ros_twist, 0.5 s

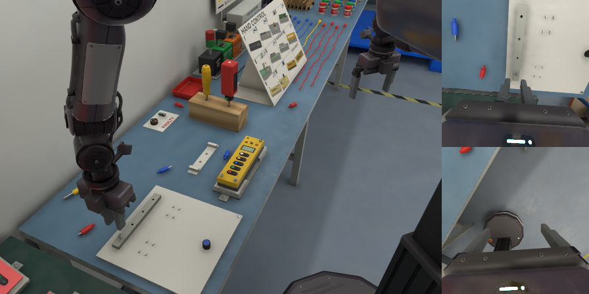R 403 -186 935, 0 0 -100, 0 -100 0, 110. L 219 607 860, 0 0 -100, -70 -71 0, 22. Base. Camera -353 550 1493, 74 -25 -63, -33 -94 -1

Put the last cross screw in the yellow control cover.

right_twist: {linear: {x: 0.001, y: 0.000, z: 0.000}, angular: {x: 0.00, y: 0.00, z: 0.00}}
right_gripper: {position: 0.110}
left_twist: {linear: {x: 0.001, y: -0.002, z: -0.079}, angular: {x: 0.00, y: 0.00, z: 0.00}}
left_gripper: {position: 0.022}
cmd_vel: {linear: {x: 0.000, y: 0.000}, angular: {z: 0.000}}
